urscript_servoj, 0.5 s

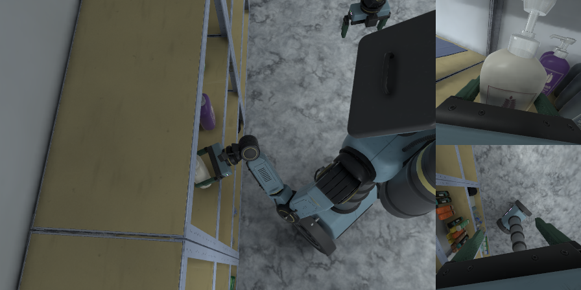R joints 126 54 -100 122 -61 96 -79, 331 -221 763, 0 1 -100, -56 -83 0, 110. L joints 6 16 11 130 134 86 40, 383 517 657, 38 90 -21, 92 -39 1, 93. Torso joints 410. Camera -29 549 1889, 33 -12 -94, -65 -75 -13
servoj([2.2030, 0.9496, -1.7403, 2.1290, -1.0730, 1.6708, -1.3715]) # right
rq_move(0) # right
servoj([0.1025, 0.2768, 0.1876, 2.2776, 2.3434, 1.5034, 0.7027]) # left
rq_move(39) # left
set_torso([0.410])

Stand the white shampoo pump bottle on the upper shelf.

servoj([2.2040, 0.9519, -1.7400, 2.1302, -1.0724, 1.6721, -1.3721]) # right
servoj([0.0899, 0.2926, 0.2264, 2.2116, 2.3761, 1.4376, 0.7412]) # left
rq_move(63) # left
